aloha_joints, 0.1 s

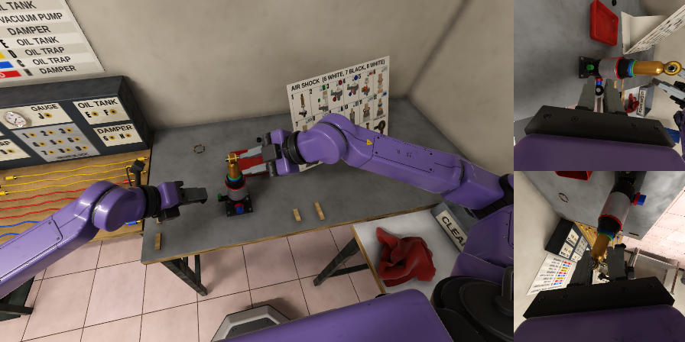R joints 62 64 118 130 67 55 127, 465 -71 224, 37 70 -61, -87 2 -50, 28. L joints 50 62 118 132 55 54 50, 446 64 153, 36 -67 -65, -15 -73 66, 19. Torso joints 763. Base. Camera 122 -16 651, 59 -13 -80, -22 -98 0
[0.880, 1.089, 2.053, 2.296, 0.959, 0.938, 0.876, 0.20, 1.078, 1.121, 2.065, 2.273, 1.177, 0.963, 2.210, 0.30, 0.763, 0.000, 0.000, 0.000]

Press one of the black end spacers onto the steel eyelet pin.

[0.925, 1.013, 2.140, 2.297, 0.953, 1.091, 1.318, 0.10, 1.078, 1.122, 2.065, 2.273, 1.178, 0.963, 2.210, 0.30, 0.763, 0.000, 0.000, 0.000]
